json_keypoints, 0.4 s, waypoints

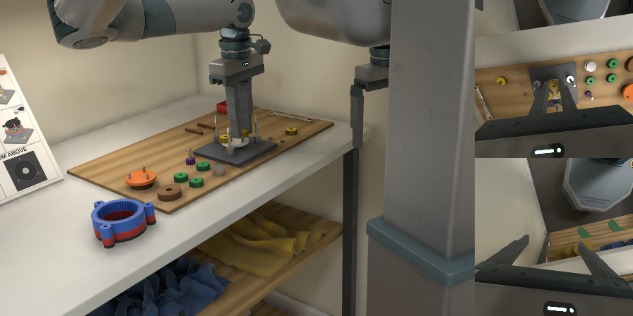R 415 -317 31, 0 0 -100, 0 100 0, 128. L 554 -35 67, -1 0 -100, -39 92 0, 25. Base. Camera -481 466 486, 83 -39 -39, -45 -89 -7
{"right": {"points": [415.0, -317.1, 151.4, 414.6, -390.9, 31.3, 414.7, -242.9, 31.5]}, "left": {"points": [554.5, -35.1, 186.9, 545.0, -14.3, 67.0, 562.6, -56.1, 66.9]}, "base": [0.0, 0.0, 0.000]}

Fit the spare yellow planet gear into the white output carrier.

{"right": {"points": [414.8, -316.1, 151.8, 414.5, -390.1, 31.7, 414.7, -242.1, 31.8]}, "left": {"points": [554.1, -36.1, 176.1, 546.3, -17.3, 56.2, 561.3, -53.7, 56.0]}, "base": [0.0, -0.1, 0.000]}
